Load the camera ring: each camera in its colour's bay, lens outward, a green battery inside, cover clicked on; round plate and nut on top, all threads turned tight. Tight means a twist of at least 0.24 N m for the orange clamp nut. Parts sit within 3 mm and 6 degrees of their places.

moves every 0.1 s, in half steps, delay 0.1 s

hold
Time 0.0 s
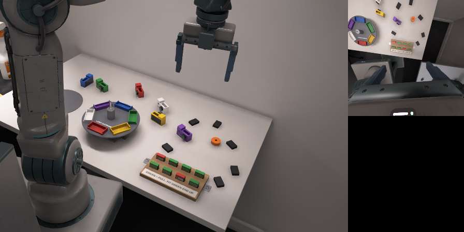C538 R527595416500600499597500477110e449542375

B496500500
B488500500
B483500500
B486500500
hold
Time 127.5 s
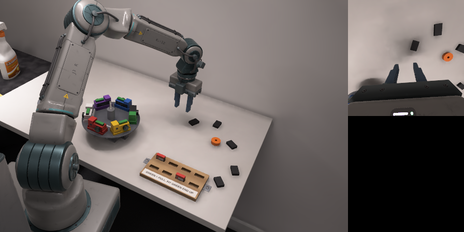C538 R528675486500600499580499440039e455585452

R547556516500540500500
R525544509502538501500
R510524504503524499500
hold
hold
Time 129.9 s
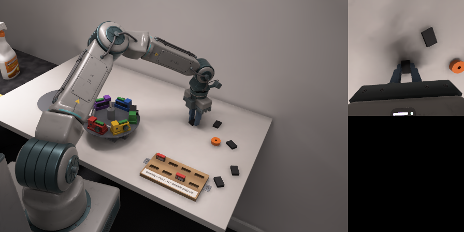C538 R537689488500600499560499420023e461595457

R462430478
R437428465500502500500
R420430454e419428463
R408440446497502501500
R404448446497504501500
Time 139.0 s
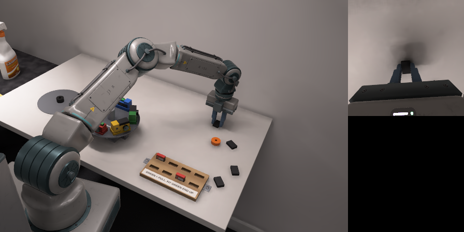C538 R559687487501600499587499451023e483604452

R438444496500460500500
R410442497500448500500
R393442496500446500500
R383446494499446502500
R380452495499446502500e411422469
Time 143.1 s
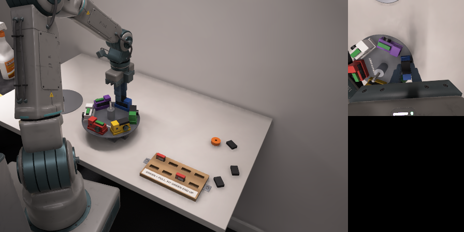C538 R466666485501600499546500589023e430556423

hold
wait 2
R500504500
R500508500
R500508500
R502506501500498500512
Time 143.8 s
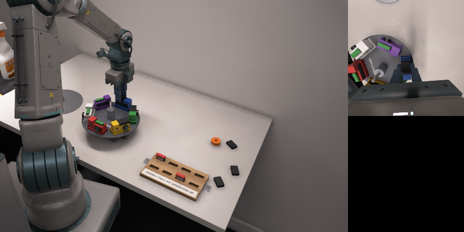C538 R466667485501600499546500589023e430556423

hold
hold
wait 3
R504482498
R510466495501502498500
R538462489501508498500
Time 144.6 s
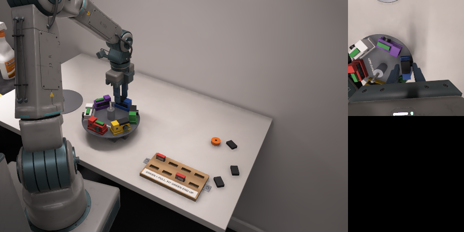C538 R466665485501600499545500589035e430555422

R567472484500512500504e519496496
R601486479499516502500
R616496474499516502500
R623504471500516500500
R623510471500516500500
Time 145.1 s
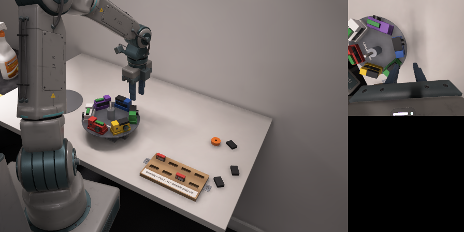C538 R487660480501600499555500584039e440556423

R623514471500516500500e552524533
R624518472500516500500e555528537
R623520471501516498500e560532536
R621524470501516498500
R621526470500516500500
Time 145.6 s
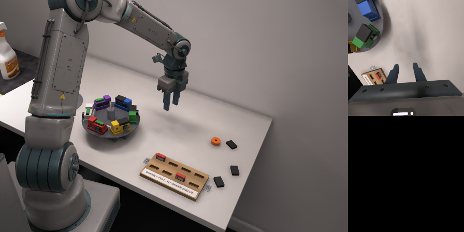C538 R518664472501600499566500575039e455563432

R620530472500516500500
R619534474501516498500
R619536474501516498500e579556524
R617538473500516500500
R614542473500516500500
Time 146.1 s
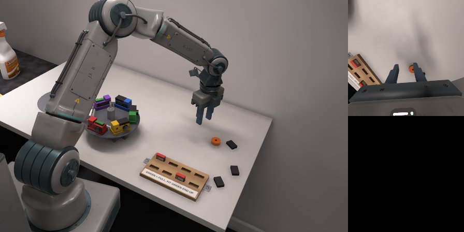C538 R548672464500600499576500565039e476576438

R603546476501516498500
R587548479501516498500
R558544487501516498500
R533538493500516500500
R513522499
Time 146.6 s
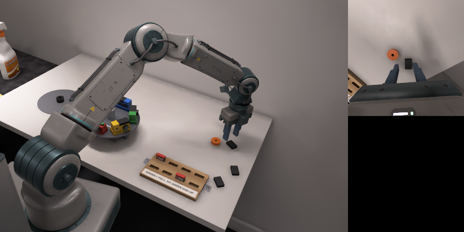C538 R569684459500600499584500554039e492589438

R504508500500504500500
hold
hold
hold
R499516497e497510508
R499532497
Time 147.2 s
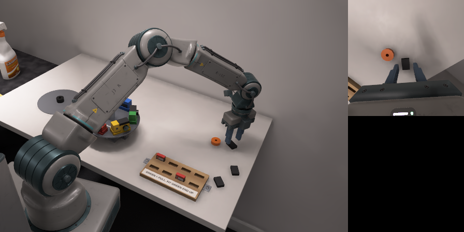C538 R570686459500600499586500551039e493591438

R500532500
R502516501
R500506500
hold
hold
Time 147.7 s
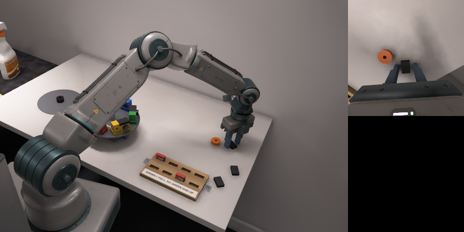C538 R570691459500600499586501551039e494593439

R500500500500500500475
hold
hold
hold
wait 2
R497482498
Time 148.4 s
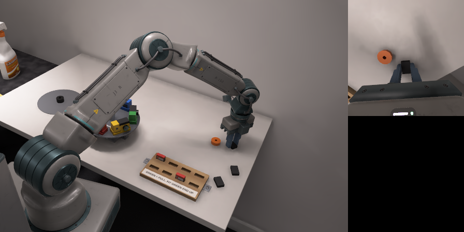C538 R570691459500600499586501551023e494593439

R491464499
R471446498501496498500
R445440493500490500500
R417436490500486500500
R398442489500484500500e414418483
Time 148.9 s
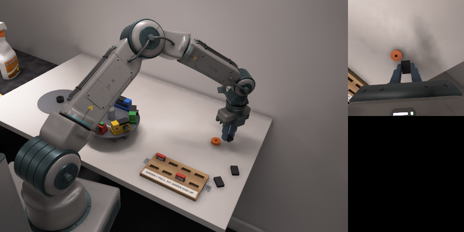C538 R560679458501600500583500556023e484580437

R386450489498484499500
R382458489497484501500
R380462487499486502500
R378466486499486502500e414436452
R377470485499486502500e417442447
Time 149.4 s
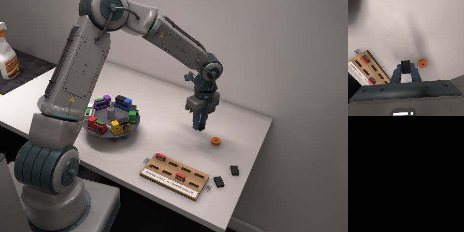C538 R528667455501600499574500567023e461561428

R375472487499486502500e423446439
R378474486499486502500e431448430
R375476487499484502500e437454424
R375480487500484500500e447458419
R375484487500486500500
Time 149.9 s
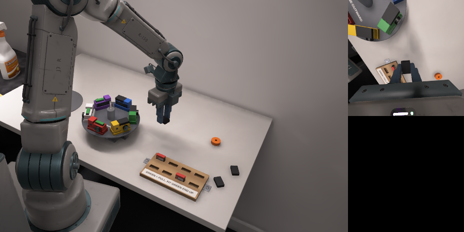C538 R499662453501600500565500576023e443549410

R377486485499486502500
R375488487499486502500
R375492487499484502500
R378496486500484500500
R392504488500486500500
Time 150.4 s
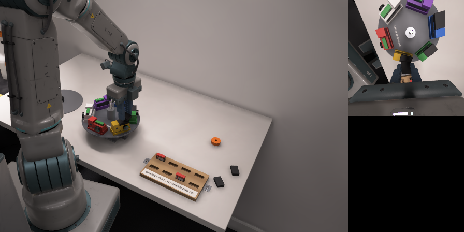C538 R468659450501600500555500584023e440542389

R408510491499486502500
R437516495499486502500
R462518497499486502500
R482516498
R494510498500496500500
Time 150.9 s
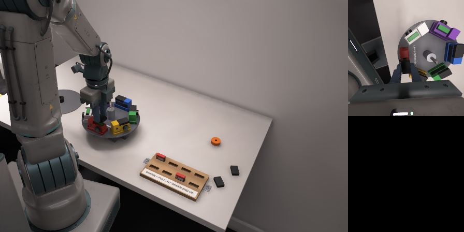C538 R453663449501600499545500589023e439542388

hold
R502502501
hold
hold
hold
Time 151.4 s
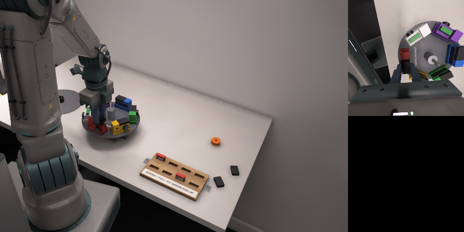C538 R453663449501600499545500589023e439542388

hold
R499502497502500501500
R499504497
R499506497
R500508500
R500512500
R500516500
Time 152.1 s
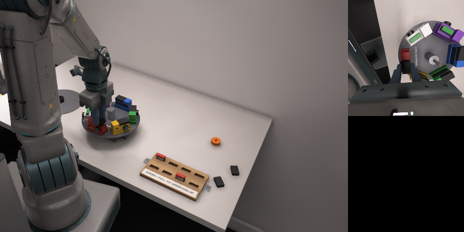C538 R453665448500600500545500589023e438542389

R500520500
R500520500
R500524500
R500528500
R500532500
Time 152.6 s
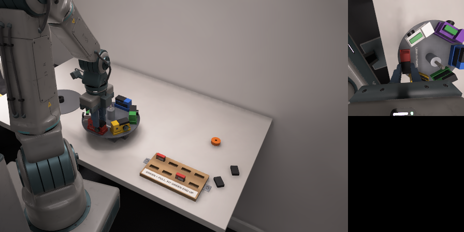C538 R453667448500600500545500589023e437543392

R500530500
R500516500
R501500498
R501494498
R501488498
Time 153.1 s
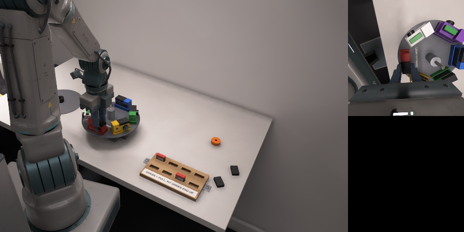C538 R453667449500600500545500589023e438543390

hold
hold
hold
R500498500
hold
hold
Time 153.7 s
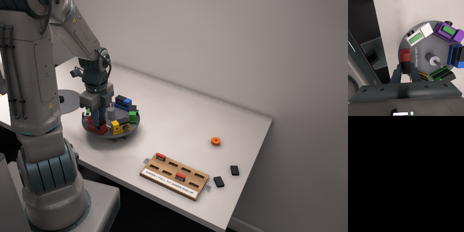C538 R453665448500600500545500589023e438542389

hold
R500504500
R502508501
R500510500
R500506500500500500512
hold
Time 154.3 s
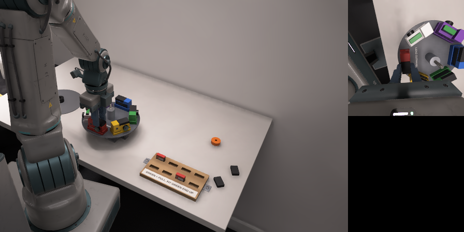C538 R453667448500600500545500589031e437543391

hold
hold
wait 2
R506484499
R514468497500502500500
R540462493500510500500
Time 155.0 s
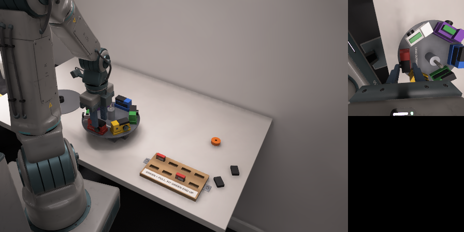C538 R454664448500600500546500589035e439542388

R570472487500520500504
R598484484500528500500
R612494481500528500500
R619502481500528500500e496506540
R621508482498528499500
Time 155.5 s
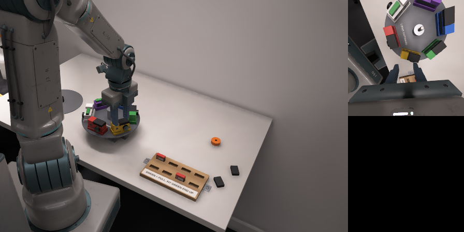C538 R480660443500600500565500576039e442542388

R621512482498528499500
R622514480500528500500
R620516479501526498500
R619518481501526498500
R619520481501528498500e548538581
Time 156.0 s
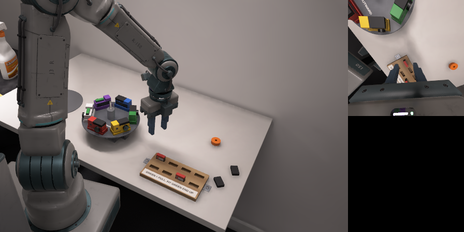C538 R507663438500600500580500560039e447548408

R619524481500528500500
R617526480498528499500
R616528482500526500500
R616530482501526498500
R616534482501528498500e585558545
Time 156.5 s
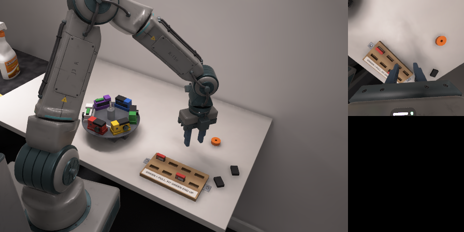C538 R540671432500600500593500537039e466560424

R614536480501528498500e586566540
R612540481501528498500
R602542482500528500500
R588544485500528500500
R560542491499528497500
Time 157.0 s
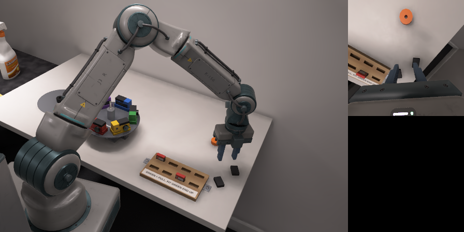C538 R565682427499600500599501513039e488577430

R535536494499526497500
R514520500501516498500
R504508500
hold
hold
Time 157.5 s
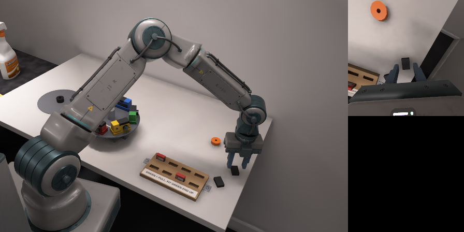C538 R568686427500600500600500503039e492582431

hold
R500500500
R500502500
R501516498
R501530498
R499530497
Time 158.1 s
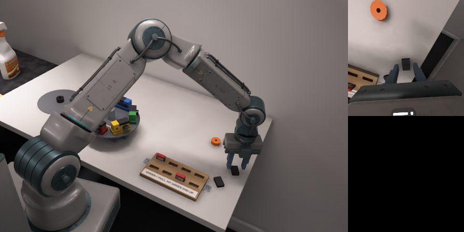C538 R568688427500600500600500504039e493583432

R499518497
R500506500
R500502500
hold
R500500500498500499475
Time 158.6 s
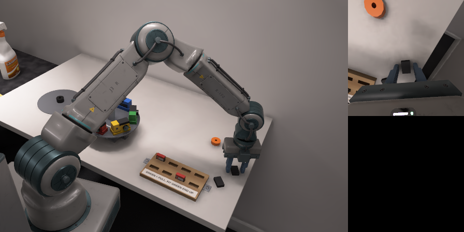C538 R568691426500600500600500503039e494584432

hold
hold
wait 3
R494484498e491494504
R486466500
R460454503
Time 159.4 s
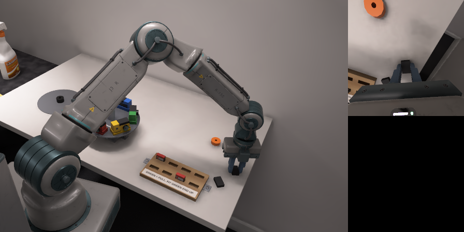C538 R568689426501600499600499503023e492582432

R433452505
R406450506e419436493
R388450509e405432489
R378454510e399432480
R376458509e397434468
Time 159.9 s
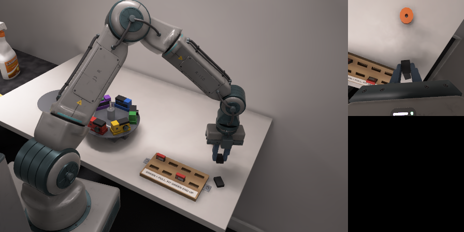C538 R544676429501600499600499503023e471566430

R375460510501500503500e398440459
R375462513e399444450
R375464518499498502500e402448442
R375466522e407454434
R374470526e415460429
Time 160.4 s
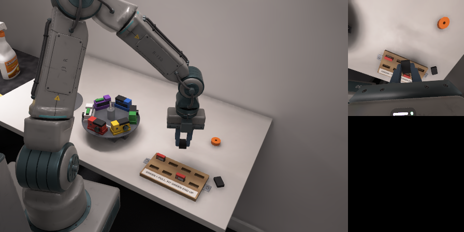C538 R516667432501600500600499504023e446552417

R375472529e425466424
R380474532e443470419
R381476538e478470405
R382478543e501474408
R382478548e505482429
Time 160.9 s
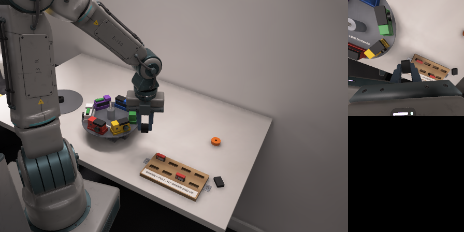C538 R483660442501600500600499505023e434544395

R380482551e490492460
R380484554e474500486
R382490555
R384498556
R395512549501498503500
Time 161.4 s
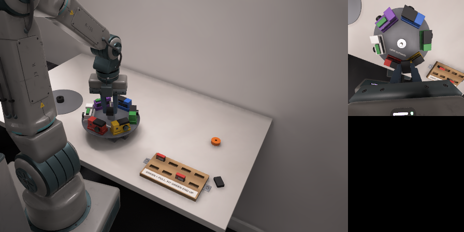C538 R456656455501600500600498505023e426544392

R413522540
R445528527
R471528515
R490520505
R499512502
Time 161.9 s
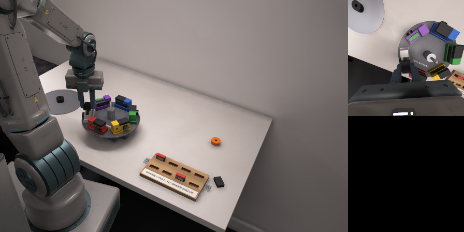C538 R440662463501600500600499505023e417548399

hold
R500502500
hold
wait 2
R502502501
R504504500499500497500
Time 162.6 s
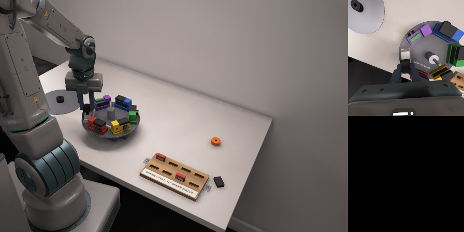C538 R440663463500600500600499505023e417548399

R504508500
R502510501
R500512500
R500514500
R498520499
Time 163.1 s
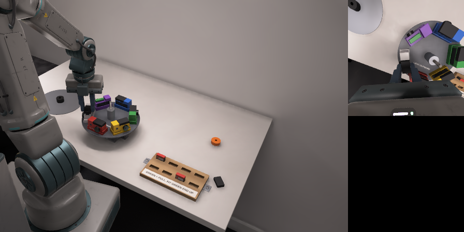C538 R441666463502600500600498505023e415549401

R500524500e486510517
R500524500e486512517
R500530500e486514522
R500532500e490512520
R500530500
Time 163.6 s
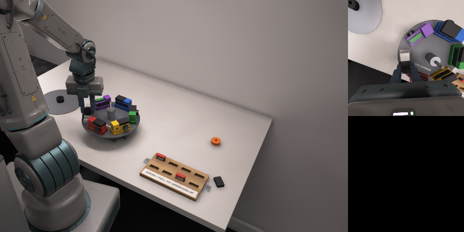C538 R441667463501600500600499505023e414550403

R500518500
R500502500
R500494500
R500490500
R501490498
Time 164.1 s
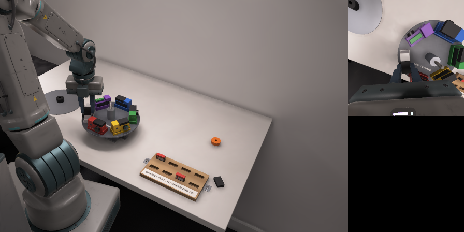C538 R441666463502600500600498505023e415549401

hold
hold
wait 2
R500504500
R500508500
R500508500
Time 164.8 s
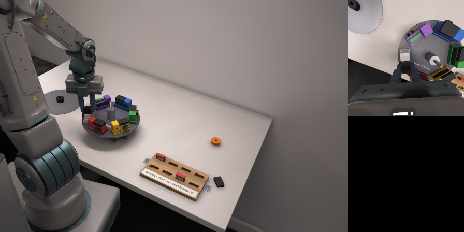C538 R441666463502600500600498505023e415549402

R500504500500500500512
hold
hold
hold
hold
